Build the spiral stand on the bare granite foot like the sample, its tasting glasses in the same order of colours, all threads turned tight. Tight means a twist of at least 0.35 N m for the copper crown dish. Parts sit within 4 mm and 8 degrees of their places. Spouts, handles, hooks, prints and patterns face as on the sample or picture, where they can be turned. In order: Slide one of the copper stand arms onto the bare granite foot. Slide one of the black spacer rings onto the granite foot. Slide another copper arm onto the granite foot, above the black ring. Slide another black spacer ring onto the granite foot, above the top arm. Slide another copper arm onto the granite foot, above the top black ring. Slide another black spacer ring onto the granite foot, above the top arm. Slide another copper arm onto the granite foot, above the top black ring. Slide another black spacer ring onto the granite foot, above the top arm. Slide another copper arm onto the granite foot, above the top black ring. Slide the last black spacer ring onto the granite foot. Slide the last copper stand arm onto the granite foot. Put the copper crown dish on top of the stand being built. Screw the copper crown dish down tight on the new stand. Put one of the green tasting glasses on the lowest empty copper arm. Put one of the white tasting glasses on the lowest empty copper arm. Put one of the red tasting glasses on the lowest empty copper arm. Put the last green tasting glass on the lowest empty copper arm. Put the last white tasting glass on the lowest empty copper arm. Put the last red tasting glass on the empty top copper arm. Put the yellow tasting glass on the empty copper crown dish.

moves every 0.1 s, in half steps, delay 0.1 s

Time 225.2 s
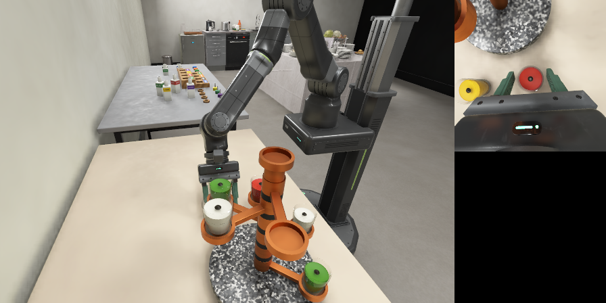C531 R496619366510587451402500479063e538491422

hold
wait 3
R501464503
R501428503
R502402501
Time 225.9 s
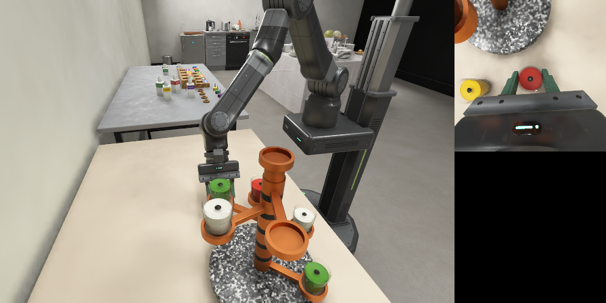C531 R496617365510587451402500479048e539490423

R503392499
R503386495
R500386491
R501390482
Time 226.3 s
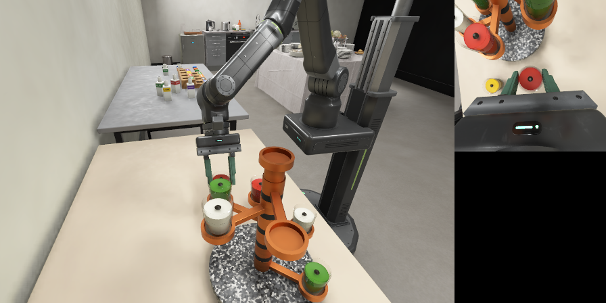C531 R497594365510587451402500479048e547478430

R502390476
R503392465
R503396458498502499500
R504406447
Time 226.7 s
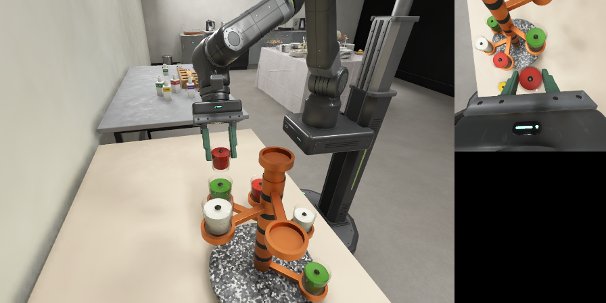C531 R497571359510587451402500479048e555470435

R503412436
R504422422
R507432413
R508446406
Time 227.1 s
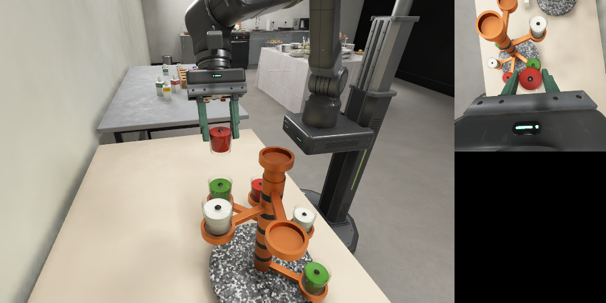C531 R497552345510587451402500480048e558471432

R513456402500502500500
R525468400
R537478399
R549492406
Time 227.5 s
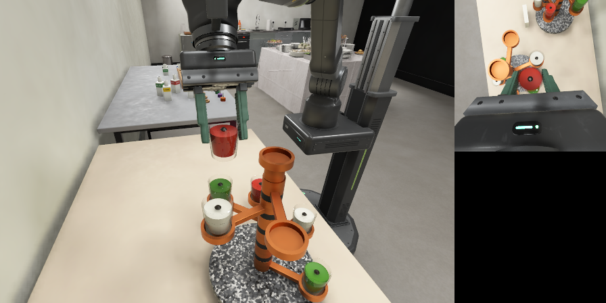C531 R500543324510587452402501480048e558479420

R560504412
R571518420
R574530431
R556542456
